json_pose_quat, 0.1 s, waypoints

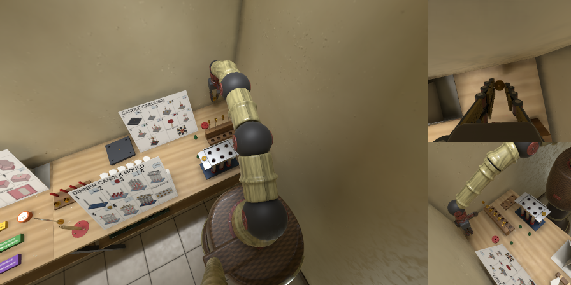R 851 -225 940, 16 -3 -99, -16 -99 0, 24. Base. Camera 45 160 1850, 45 -21 -87, -43 -90 0
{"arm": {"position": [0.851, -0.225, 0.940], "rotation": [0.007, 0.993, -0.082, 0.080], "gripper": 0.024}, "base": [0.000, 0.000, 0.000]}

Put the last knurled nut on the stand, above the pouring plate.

{"arm": {"position": [0.795, -0.217, 0.993], "rotation": [-0.007, 0.991, 0.111, 0.073], "gripper": 0.015}}
